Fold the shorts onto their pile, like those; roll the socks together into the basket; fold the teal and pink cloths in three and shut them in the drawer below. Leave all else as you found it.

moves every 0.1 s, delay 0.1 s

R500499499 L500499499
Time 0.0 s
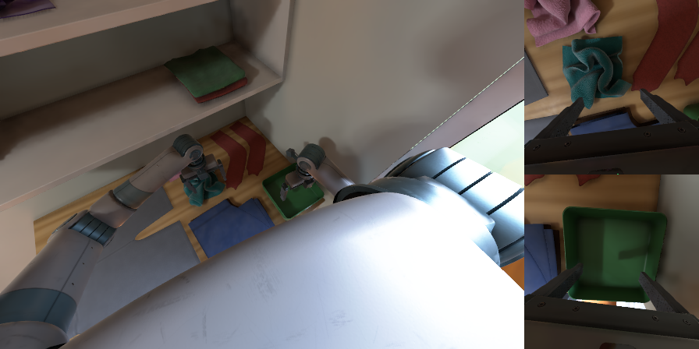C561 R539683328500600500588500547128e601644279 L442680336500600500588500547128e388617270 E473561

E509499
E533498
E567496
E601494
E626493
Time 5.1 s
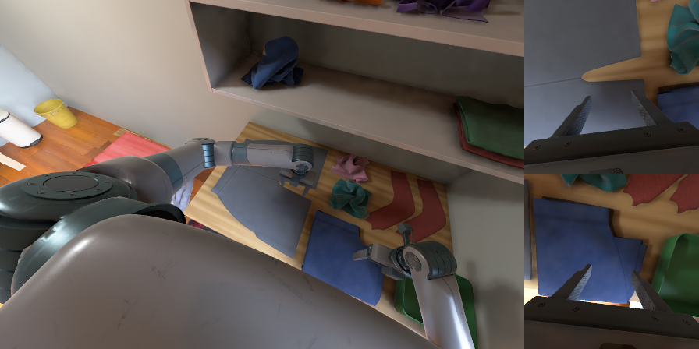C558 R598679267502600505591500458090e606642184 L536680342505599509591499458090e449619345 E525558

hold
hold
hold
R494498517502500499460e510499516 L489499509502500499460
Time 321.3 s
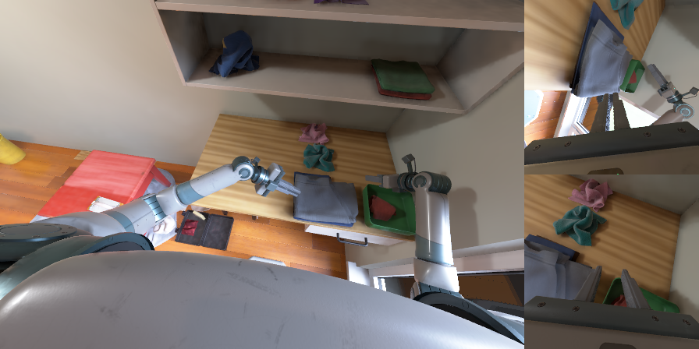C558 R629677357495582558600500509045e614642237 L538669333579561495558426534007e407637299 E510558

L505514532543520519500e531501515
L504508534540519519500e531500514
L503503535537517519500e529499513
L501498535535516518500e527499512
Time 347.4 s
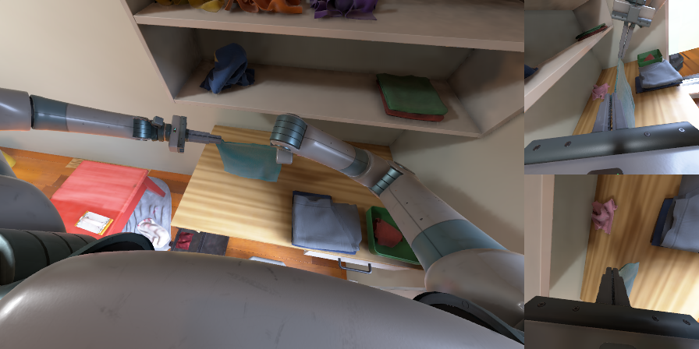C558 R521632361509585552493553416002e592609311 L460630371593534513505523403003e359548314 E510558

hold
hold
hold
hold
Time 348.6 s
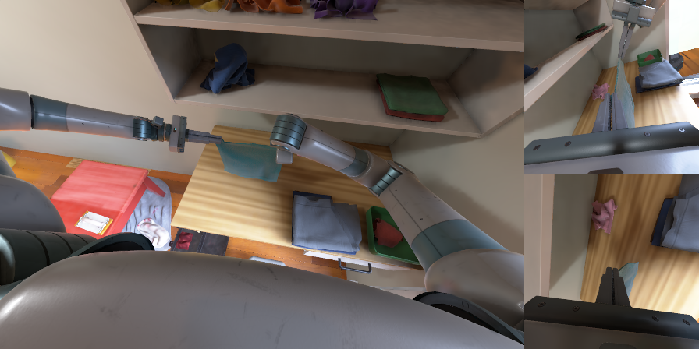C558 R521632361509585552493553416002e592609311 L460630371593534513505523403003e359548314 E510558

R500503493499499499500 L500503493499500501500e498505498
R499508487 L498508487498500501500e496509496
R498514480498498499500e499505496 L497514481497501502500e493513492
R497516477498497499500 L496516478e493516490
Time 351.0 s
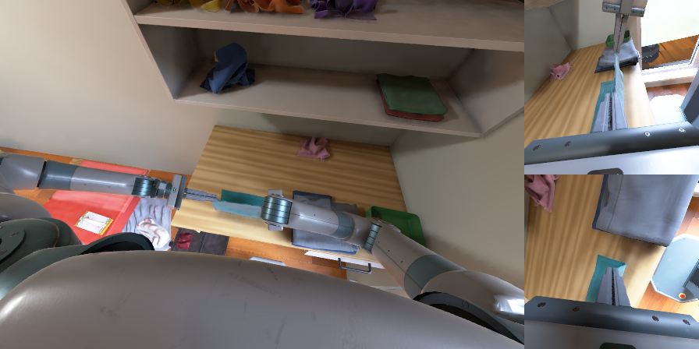C558 R513675315506593535501535406002e588640279 L452673326588548503498512401003e350572297 E510558

R497522475496500501500e492520461 L496522474498501503500
R497520475496500501500e491518461 L496520475498501503500
R497518476496500501500e490517462 L496517475499501503500
R497516476496500501500e488515463 L496515476499501503500
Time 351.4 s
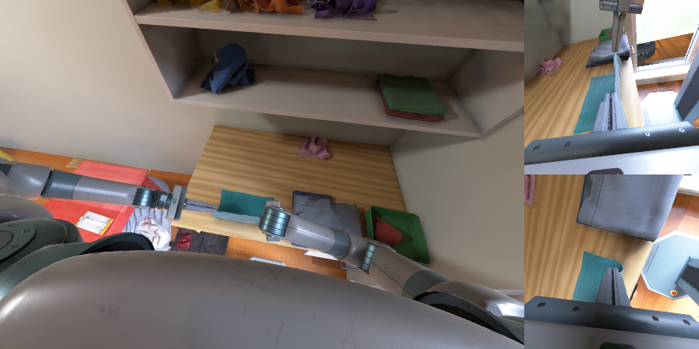C558 R512683306505595531501531405002e586648265 L450681317586551502496510401003e351576295 E510558

R497514477496500500500e488514463 L496513476499500503500
R497512477496500500500e487512463 L496512477
R497511477497500500500e487511463 L497511478500500502500
R498510478497500500500e488509465 L497510479500500502500
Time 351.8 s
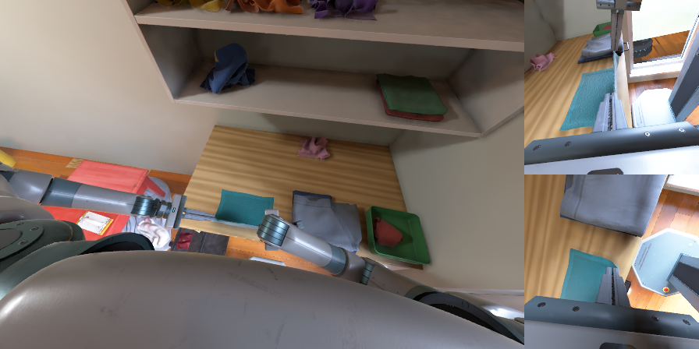C558 R511688299504597526501526403002e582653252 L449687309585553501496508400003e350578293 E510558

R498508481e491506473 L497508481500500503500
R498506484497500500500e494504483 L497506484
R499504489e498502492 L499504489
L500501494500501501500
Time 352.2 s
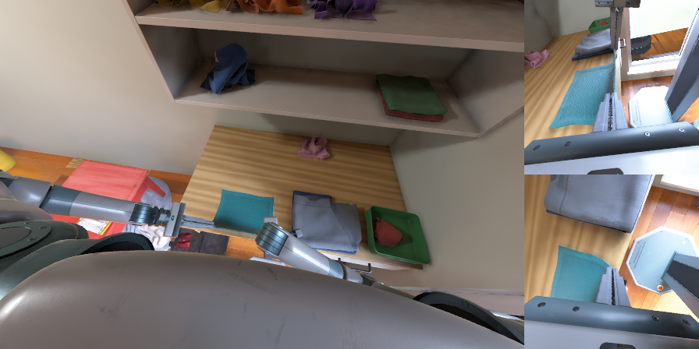C558 R510692292504597523501523403002e579655242 L448690303583555501496508400003e349580291 E510558

hold
hold
hold
R502500504498501501500 L501500504499498501500
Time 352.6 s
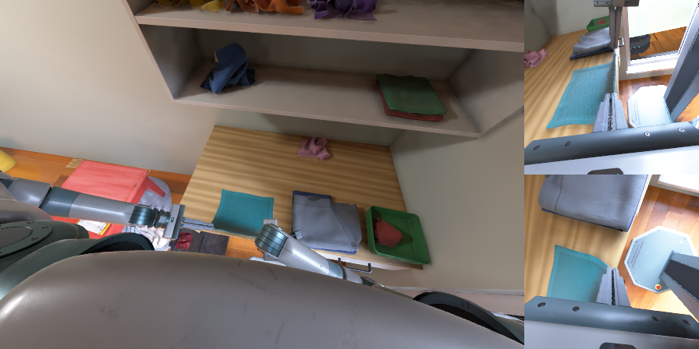C558 R509692291504598522501522402002e578655241 L447690302583556501495508400003e349580290 E510558

R503500510496501501500 L502501509498496501500
R503500517494501502500 L502502516498495501500
R503500519493501502500 L503502519498495501500
R503500520493501502500 L503502520498495501500
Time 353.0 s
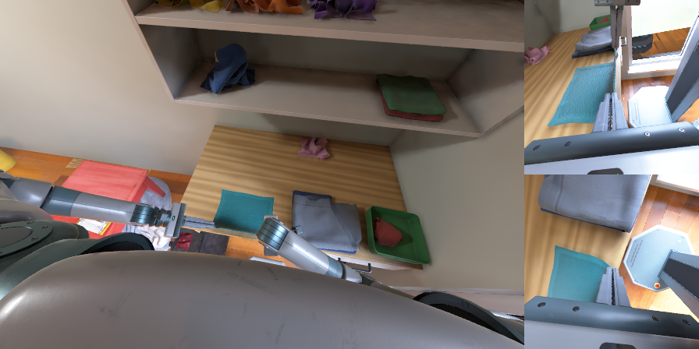C558 R510693295503599517500517401002e577655244 L448691306583556503499507400003e350581291 E510558

R503500520493501501500e495497521 L503502519498495502500
R504501518494501501500e496497521 L502503517498494502500
R504503517494502501500 L503505516498494502500
R504507516494502501500 L503509515498494502500
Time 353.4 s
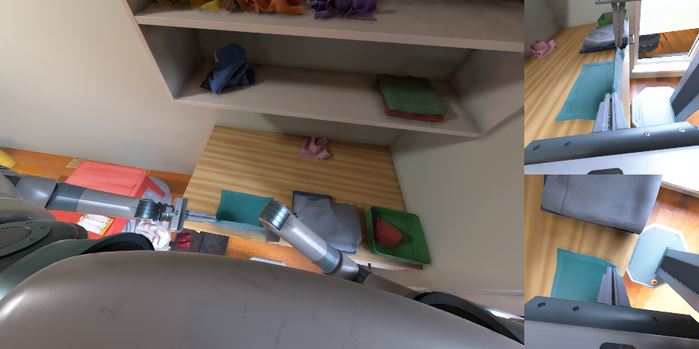C558 R511693302501600509498509400002e576654251 L449692312581558507505504400003e351582293 E510558

R503510515494502501500 L503511515499494502500
R503513515495502501500 L502513514499494503500
R503514515495502501500 L502515514499494503500
R503516514495502501500 L502515513498494503500
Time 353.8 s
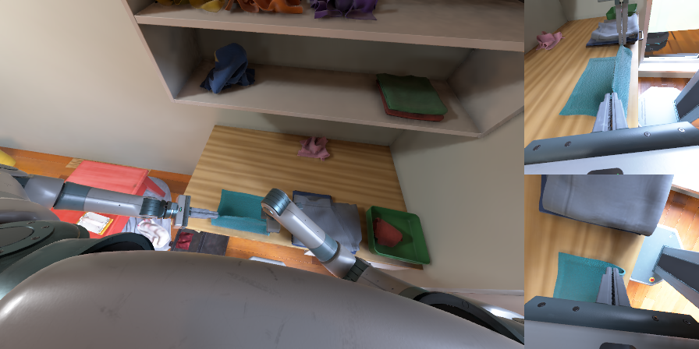C558 R511696307500600502496502400002e574653254 L449696317580559511511503401003e352585293 E510558

R503516513495502501500 L503516513498494503500
R503516512495502501500 L502515512499494503500
R503515511495502501500 L502514510499494502500
R503513509495502501500 L501513509499494502500
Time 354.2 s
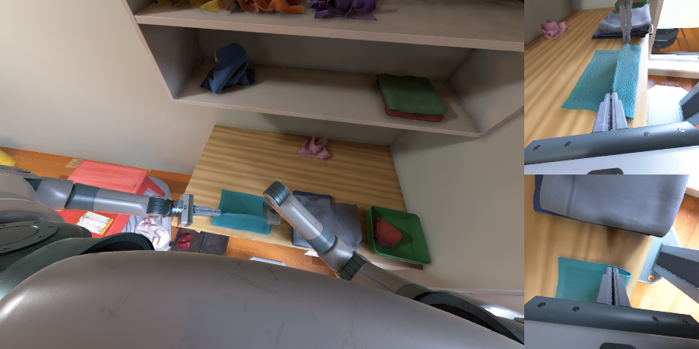C558 R512702312499600496494496400002e572653257 L450701322577562515518501402003e355589294 E510558

R502510507495502501500 L501511507498494502500
R501506504e499497509 L501506505499496502500
hold
hold
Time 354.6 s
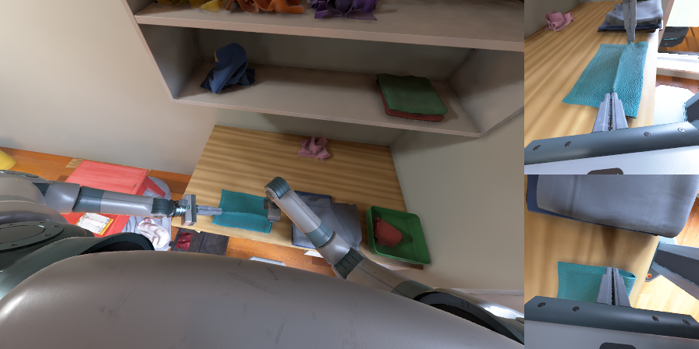C558 R512706315498599490491490401002e571652260 L451706325575564518524500403003e356593293 E510558

hold
R501499500500500500511 L500498500500500500510
R502499501500500500524 L500498501500500500523
R502498503 L501498503
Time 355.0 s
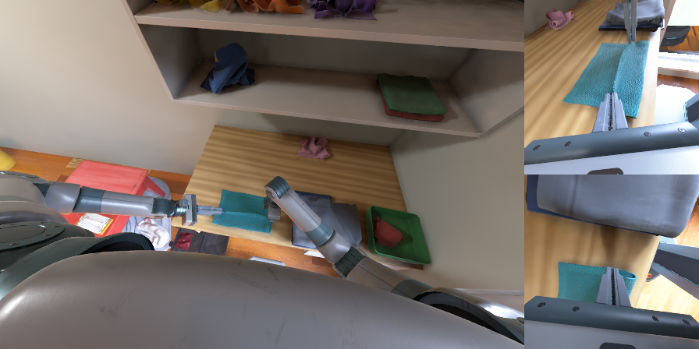C558 R512706315498599490491490401014e571652260 L450706325574564519524500403013e356593293 E510558

R501498503500499500514 L501498503501499501514
R501497503 L502498503
R501497504 L501496503500500501500
R501492504 L501492505500502502500
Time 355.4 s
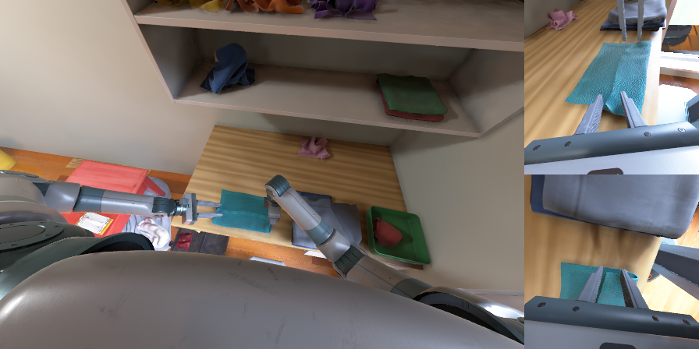C558 R513706317498599490492490401040e571651262 L450705327574565520525500403040e356593293 E510558

R501487506501501501500 L501487506499504503500
R501480507501502502500 L501480507499505505500
R502476509502502503500 L500475508499506506500
R502477509502501503500 L500476510499506506500
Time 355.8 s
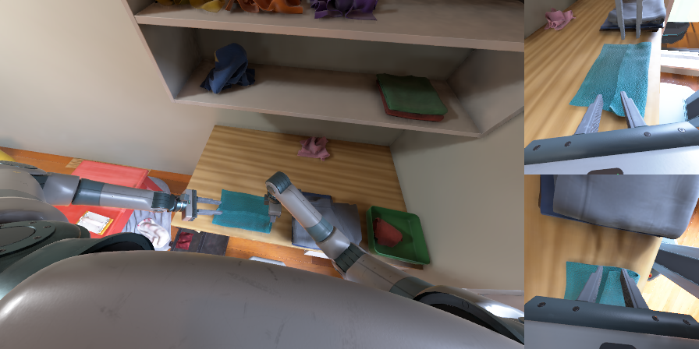C558 R513702319497600491491490401040e571651263 L451702329573567516522500402040e356588298 E510558

R502481510502501503500 L501481511499506506500
R501490512501501503500 L502490513498508507500
R499497516501502503500 L503498515498509509500
R498503519 L504503519498510511500
